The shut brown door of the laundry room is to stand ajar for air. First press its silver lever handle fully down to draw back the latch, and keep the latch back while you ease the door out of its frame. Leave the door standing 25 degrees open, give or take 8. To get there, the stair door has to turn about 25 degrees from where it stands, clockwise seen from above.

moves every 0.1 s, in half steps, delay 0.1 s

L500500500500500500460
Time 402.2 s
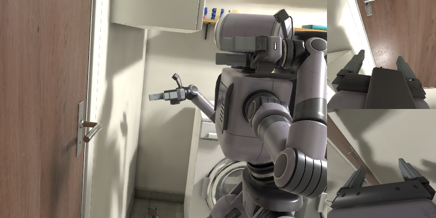C512 R494567628423507436440525576094e595604648 L528503453400507506492463407094e569556407

L498504497497500500460
L493508493495502496460
L483520487489506491500
L473530483481510487460
L461538484474510484487
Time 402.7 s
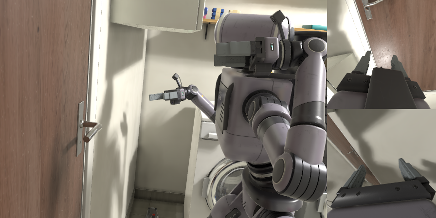C512 R494567629423507436440525576094e595604648 L525507451401513509486456411054e568561408

L452542488472510481500
L448542496472512481500
L445542502472512481500
L443542509470512482500
L440542516470510482500
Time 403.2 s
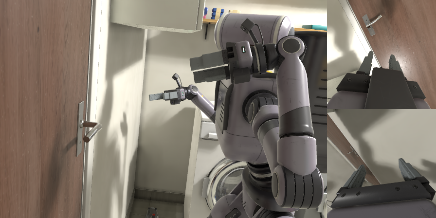C512 R494567628423507436440525576094e595604648 L511518450406533513468439428048e569564409

L438540520472510481500
L437538525472512481500
L437538528472512481500
L437538528472512481500
L437536528473512483500
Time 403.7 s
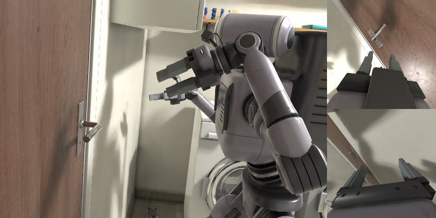C512 R494567628423507436440525576094e595604648 L494529456415552511450430450048e569550406

L439534529473512483500
L442534529470510482500
L444534528470510482500
L446532524472512481500e456418521
L451530520473512483500
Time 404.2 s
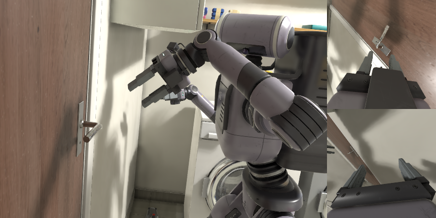C512 R494567629423507436440525576094e595604648 L479538463426568503434429475048e561528409

L457530516473512483500
L463528510472512481500
L470524502473512483500
L476522497477510485500
L485516493482508488500
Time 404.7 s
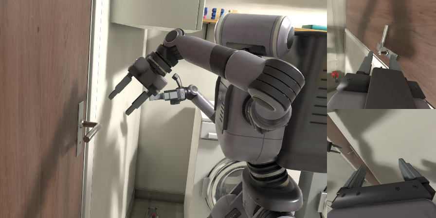C512 R494567629423507436440525576094e595604648 L469545465438578492422438499048e551514416

L491510494487504492500
L498504497
L499502498
L500500500500500500500
hold
hold
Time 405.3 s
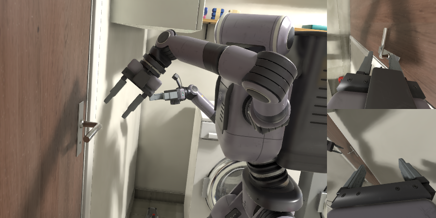C512 R494567628423507436440525576094e595604648 L468547464441580488419441504048e549512418

L497506495
L490514485
L476528473
L463542462
L455552458
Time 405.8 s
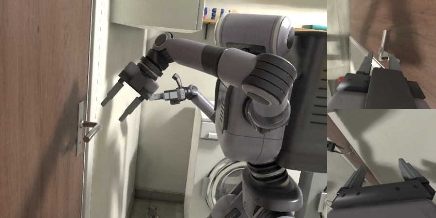C512 R494567629423507436440525576094e595604648 L465551461441580488419441504048e548515416

L453556462
L455554471
L460550479
L472538488e484514502
L483524493
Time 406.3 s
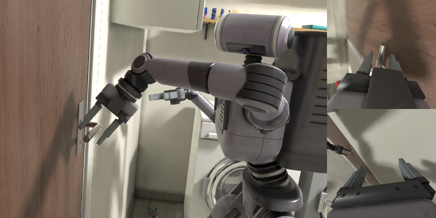C512 R494567628423507436440525576094e595604648 L454563453441580488419441504048e545518417

L490512497
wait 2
L500500500500500500460
L500500500500500500460
L500500500500500500460
hold
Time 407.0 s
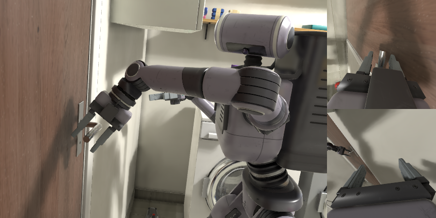C512 R494567628423507436440525576094e595604648 L452567452441580488419441504048e543520417

hold
L500500500500500500469
L498498501
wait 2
L500504503507500500500
L499510506516500501500
L500518507528498497500
